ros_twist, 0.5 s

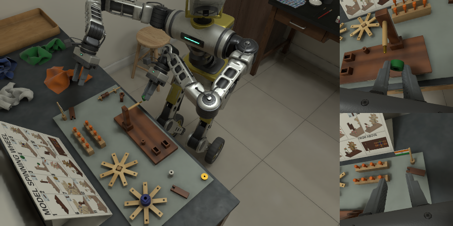R 531 -269 205, 65 0 -76, -12 -99 -10, 34. L 383 -43 129, 76 -4 -65, -41 -81 -43, 21. Base. Camera 944 473 938, -52 -36 -77, -59 81 2

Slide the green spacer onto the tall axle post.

right_twist: {linear: {x: 0.000, y: 0.000, z: 0.000}, angular: {x: 0.00, y: 0.00, z: 0.00}}
right_gripper: {position: 0.034}
left_twist: {linear: {x: 0.029, y: 0.020, z: 0.018}, angular: {x: -0.34, y: -0.02, z: 0.37}}
left_gripper: {position: 0.000}
cmd_vel: {linear: {x: 0.000, y: 0.000}, angular: {z: 0.000}}
